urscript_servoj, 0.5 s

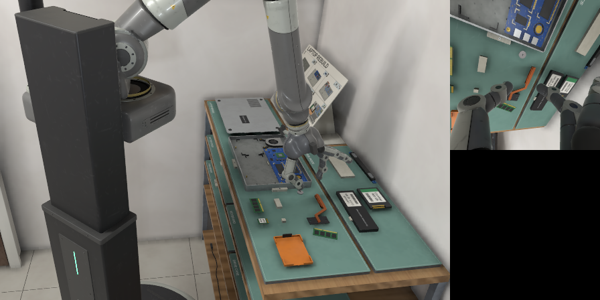R joints 48 45 -2 121 -17 -5 -1, 394 -398 101, 20 -23 -95, 85 -45 29, 47, tips 0 -37 176, 30 126 155, 0 34 178, -30 126 155. Torso joints 924. Base. Camera -670 -773 837, 72 46 -51, 56 -83 5
servoj([0.8442, 0.7840, -0.0330, 2.1145, -0.2957, -0.0853, -0.0189])
rq_move(176)
set_thumb([0.000, -0.037, 0.176])
set_index([0.030, 0.126, 0.155])
set_middle([0.000, 0.034, 0.178])
set_ring([-0.030, 0.126, 0.155])
set_torso([0.924])
set_base([0.000, 0.000, 0.0000])

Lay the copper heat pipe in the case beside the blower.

servoj([1.0031, 0.8274, -0.0220, 2.0587, -0.2394, -0.0552, 0.0475])
set_middle([0.000, 0.035, 0.179])
set_ring([-0.030, 0.126, 0.156])
set_base([0.000, 0.000, 0.0002])
